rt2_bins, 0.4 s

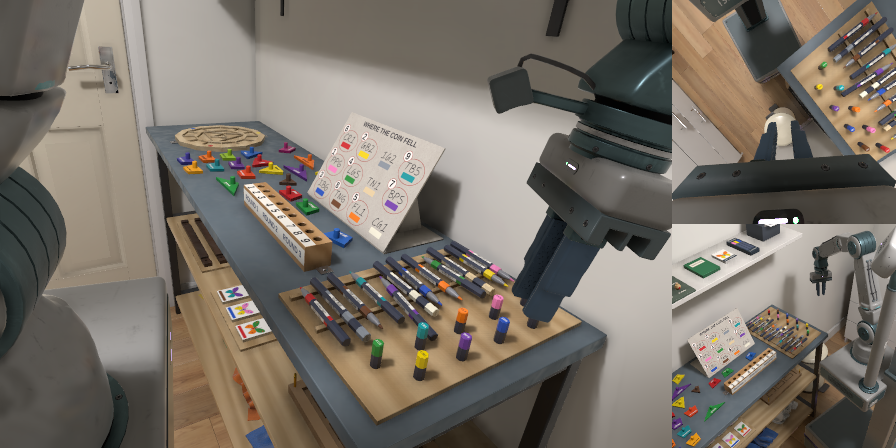R 465 -66 200, -18 7 -98, 39 92 -1, 19. Base. Camera 202 -280 391, 33 84 -43, 94 -33 7

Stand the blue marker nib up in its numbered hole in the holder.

0 142 187 105 139 151 76 212 128 128 128
